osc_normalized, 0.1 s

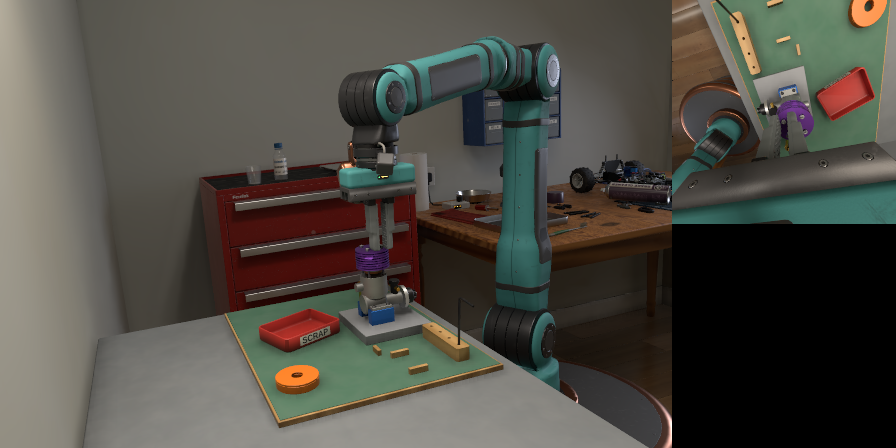R 486 249 156, 0 0 -100, 100 1 0, 11. Camera 803 1072 372, -28 -94 -20, -95 30 -8

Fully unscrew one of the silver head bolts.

[-0.001, 0.005, 0.006, -0.001, 0.001, 0.318, 1.00]
